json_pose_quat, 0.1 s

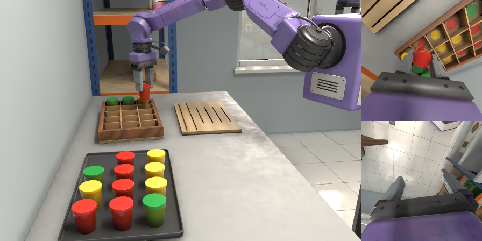R 383 -398 301, 0 0 -100, 0 100 0, 94. L 552 492 119, 0 0 -100, -39 92 0, 44. Base. Camera -525 1014 425, 79 -50 -35, -53 -85 -1
{"right": {"position": [0.383, -0.398, 0.301], "rotation": [0.000, 0.000, 1.000, 0.000], "gripper": 0.094}, "left": {"position": [0.552, 0.492, 0.119], "rotation": [0.001, -0.199, 0.980, 0.000], "gripper": 0.044}, "base": [0.000, 0.000, 0.000]}

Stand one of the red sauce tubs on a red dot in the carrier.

{"left": {"position": [0.552, 0.492, 0.110], "gripper": 0.042}}
